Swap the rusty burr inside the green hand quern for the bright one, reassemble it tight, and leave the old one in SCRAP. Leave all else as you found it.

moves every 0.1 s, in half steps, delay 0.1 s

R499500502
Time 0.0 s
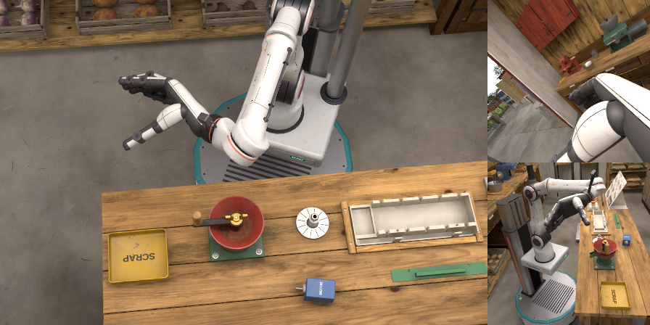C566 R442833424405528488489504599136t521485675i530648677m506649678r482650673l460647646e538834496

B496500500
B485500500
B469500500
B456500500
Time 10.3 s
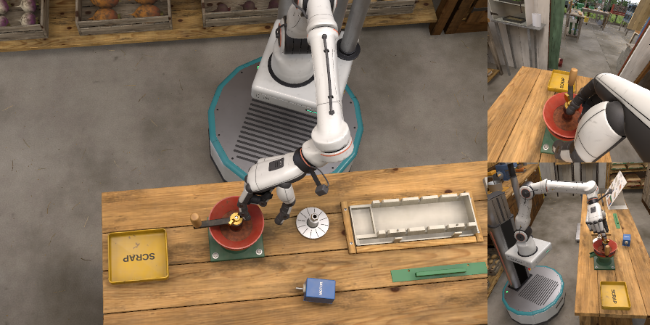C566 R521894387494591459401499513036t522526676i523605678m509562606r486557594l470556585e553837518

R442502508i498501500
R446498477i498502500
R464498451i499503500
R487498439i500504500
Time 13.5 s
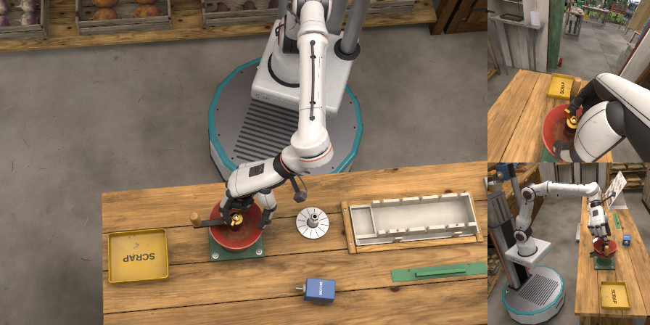C566 R511894378495592460401500513038t522526676i521608678m509562606r486557594l470556585e552841507

hold
hold
R484498507493500500500t499503500i500497500
R471498513486498501500t500509500i500491500
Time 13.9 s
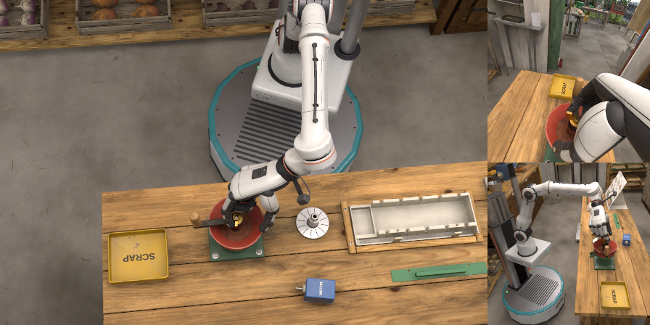C566 R511894378494591459401500513037t522526676i521607678m509562606r486557594l470556585e551841508

R469498528474494501500t500512500i500487500
R477500540463490504500t500511500i500488500
R488502548459490503500t500508500i500494500
R494504550460492504500t500502500i500496499
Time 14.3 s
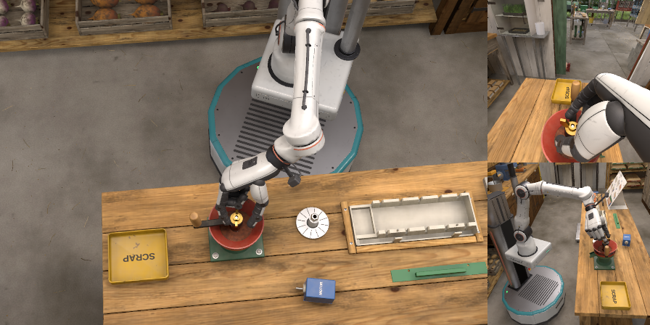C566 R505894383495580441400500508017t521539676i521593678m509561605r486557594l470556585e551835527

R499504541471494502500t500498500
R501502533484496500500t500501499i500495499m500500499r500500499l500500499
R500500519t500501500i500500501m500501500r500501500l500499500
Rt500502500i500499500
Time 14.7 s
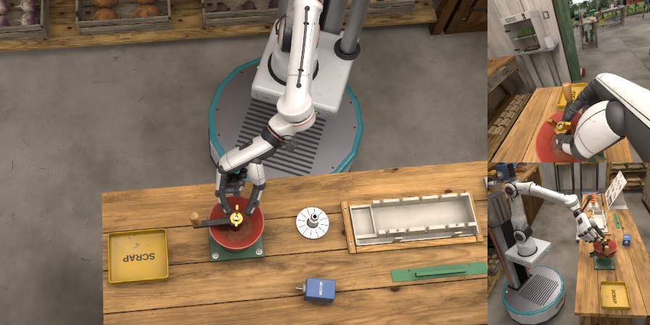C566 R505894390497568427400500504014t522540676i522589678m509561605r486557594l470556584e552834540

Rt501508499i501493498m500500497r500501497l501500498
Rt500499500i499500500m499500500r500499500l501500500
Rt499499501i499503501m500500501r500499501
Rm500500502
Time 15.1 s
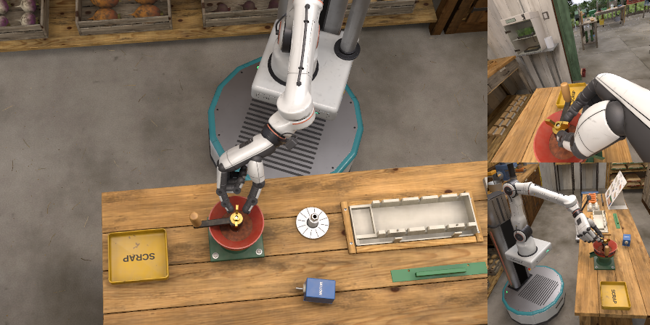C566 R505894390497568427400500504011t522543676i522588678m509562604r486557593l470555584e552834539

hold
Ri500501500m499500500
Rm499500500
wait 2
Rt500506500i501495500
Rm499500500
R499500502t500506500i501495500
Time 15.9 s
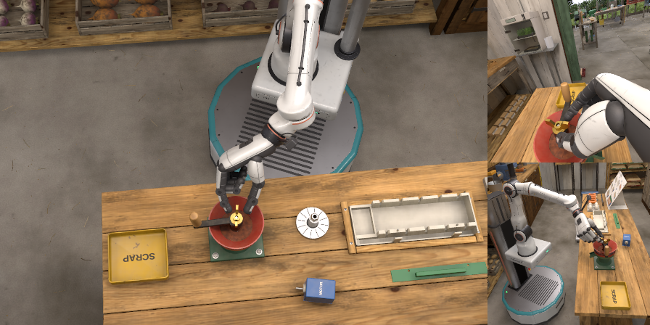C566 R505894390497568427400500504011t521543677i522590678m508562605r486557594l470555585e552834539

Rt500506500i501495500
Rt500505500i501495500
Rt500506500i501495500
Rt500506500i500495500
